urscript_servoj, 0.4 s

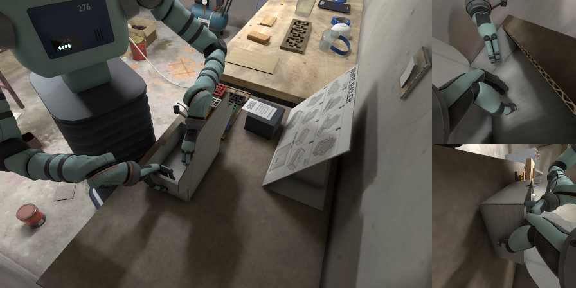R joints 26 15 -28 93 78 -76 -72, 459 -8 30, 56 24 -80, -39 92 0, 7, tips 11 39 102, 17 58 104, 3 60 103. L joints 29 46 -48 111 61 -63 20, 407 121 15, 5 3 -100, -60 80 -1, 29, tips 12 -19 105, 18 -61 106, 4 -61 105. Torso joints 325. Base. Camera 819 -175 665, -47 47 -75, 66 75 6
servoj([0.4489, 0.2623, -0.4844, 1.6155, 1.3599, -1.3245, -1.2524]) # right
rq_move(232) # right
set_thumb([0.011, 0.039, 0.102]) # right
set_index([0.017, 0.058, 0.104]) # right
set_middle([0.003, 0.060, 0.103]) # right
servoj([0.5001, 0.7955, -0.8318, 1.9397, 1.0644, -1.1008, 0.3563]) # left
rq_move(162) # left
set_thumb([0.012, -0.019, 0.105]) # left
set_index([0.018, -0.061, 0.106]) # left
set_middle([0.004, -0.061, 0.105]) # left
set_torso([0.325])
set_base([0.000, 0.000, 0.0000])

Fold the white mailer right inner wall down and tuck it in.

servoj([0.4401, 0.2494, -0.4844, 1.5748, 1.3631, -1.2949, -1.3234]) # right
rq_move(255) # right
set_thumb([0.015, 0.052, 0.096]) # right
set_index([0.017, 0.056, 0.104]) # right
set_middle([0.003, 0.063, 0.104]) # right
servoj([0.4916, 0.7861, -0.8370, 1.9170, 1.0520, -1.0790, 0.3358]) # left
rq_move(169) # left
set_thumb([0.014, -0.022, 0.104]) # left
set_index([0.019, -0.063, 0.106]) # left
set_middle([0.004, -0.060, 0.105]) # left
set_torso([0.323])
set_base([0.000, 0.000, 0.0002])
